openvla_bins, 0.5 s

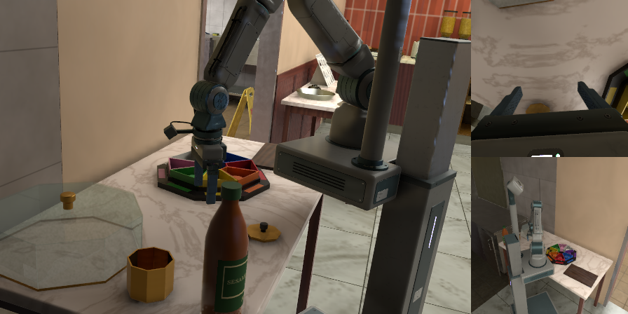R -75 78 1140, -7 95 31, -32 -32 89, 104. Base. Camera 541, 8 -95 -31

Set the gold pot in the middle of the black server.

114 156 38 128 121 126 240 128 128 128
